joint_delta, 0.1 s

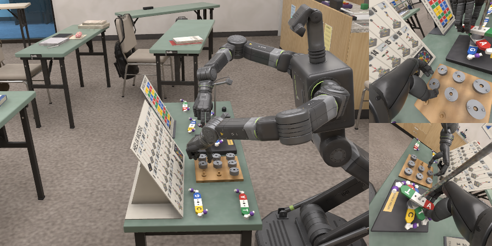R joints 113 36 -107 100 113 -43 -21, 494 -39 107, -3 2 -100, 24 97 1, 23, tips 16 26 125, 24 65 126, 6 64 126, -10 43 56, -22 41 51. L joints 110 56 -115 102 108 -34 5, 521 175 59, -18 -25 -95, -81 59 0, 45, tips 15 -17 124, 24 -76 125, 7 -77 125, -10 -40 66, -21 -39 60. Torso joints 175. Base. Camera 553 1537 821, 2 -91 -41, -100 -1 -3

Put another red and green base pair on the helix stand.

R500499499501498501502503t499499500i500503500m500503500r500500500l501499501 L481496499494493515495501t500500500r500500500l500500500 B500500500
